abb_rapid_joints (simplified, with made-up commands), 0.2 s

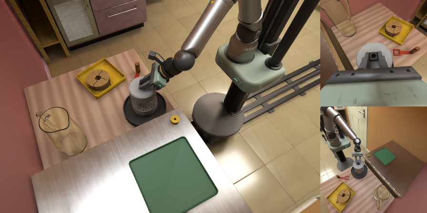R joints -11 24 6 105 -69 39 -79, 650 46 210, 61 -39 -69, -54 -84 0, 25. Torso joints 525. Base. Camera 858 595 944, -25 -48 -84, -88 48 0
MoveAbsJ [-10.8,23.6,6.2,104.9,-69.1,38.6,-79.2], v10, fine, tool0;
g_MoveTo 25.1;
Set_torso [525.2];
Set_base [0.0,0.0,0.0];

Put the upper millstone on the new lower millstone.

MoveAbsJ [-11.6,24.3,5.6,105.9,-71.2,37.9,-76.5], v60, fine, tool0;
g_MoveTo 0.0;
